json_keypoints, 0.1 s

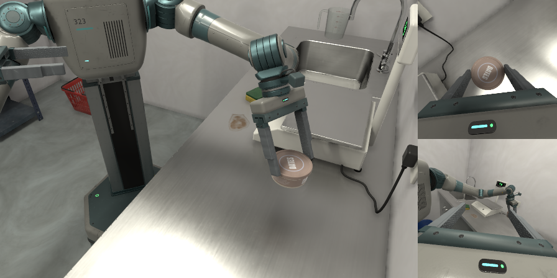R 442 -103 1253, 1 100 -7, 99 0 10, 128. L 755 369 1059, 47 12 -88, 26 -96 1, 98. Camera 1230 5 1571, -75 25 -62, 32 95 0
{"right": {"points": [441.0, -222.2, 1261.7, 368.6, -102.4, 1245.6, 515.8, -102.7, 1260.8]}, "left": {"points": [698.8, 354.6, 1164.0, 770.5, 312.3, 1059.4, 739.4, 425.9, 1058.5]}}

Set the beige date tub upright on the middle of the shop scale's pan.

{"right": {"points": [440.8, -221.9, 1261.7, 368.3, -102.0, 1245.6, 515.5, -102.4, 1260.9]}, "left": {"points": [661.4, 398.3, 1190.4, 734.4, 368.5, 1085.0, 695.2, 469.0, 1084.7]}}
